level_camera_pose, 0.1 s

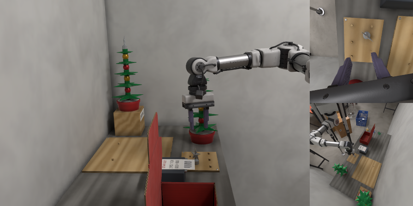R 150 373 1130, 2 100 -5, -98 1 -17, 44. Base. Camera 512, -1 24 97, 100 4 0
R537593532502600495402501483044 B500500500

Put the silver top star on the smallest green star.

R535602527501600499404501472044
